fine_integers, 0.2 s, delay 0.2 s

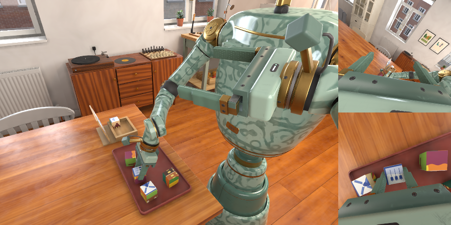R 481 -122 45, 34 -5 -94, -13 -99 0, 44. L 429 145 532, 38 -92 -7, -87 -39 30, 110. Base. Camera 638 394 649, -42 -74 -53, -87 49 0
48084,-12202,4490,30603,-1957,5490,4387,42872,14534,53247,16323,-7564,12354,11000,0,0,0

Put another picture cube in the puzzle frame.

48018,-12776,8135,30659,-2661,5347,3386,42883,14517,53248,16324,-7566,12354,11000,-5,-15,-1
